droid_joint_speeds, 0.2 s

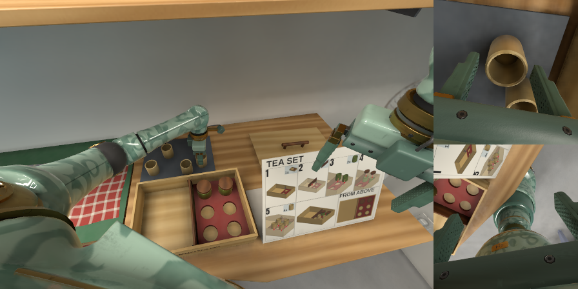R joints 132 34 -109 122 146 -92 120, 343 -115 389, 0 1 -100, -21 -98 -1, 110. L joints 44 34 -46 78 85 -111 1, 499 286 67, -1 1 -100, -89 -45 0, 62. Torso joints 406. Base. Head 25 48. Camera 116 33 641, 61 28 -74, 42 -91 0

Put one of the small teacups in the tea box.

[0.00, 0.00, 0.00, 0.00, 0.00, 0.00, 0.00, 0.00, -0.05, -0.05, -0.01, -0.13, -0.14, 0.17, -0.14, 0.44, 0.000, 0.000, 0.000, 0.00, 0.00, 0.00]
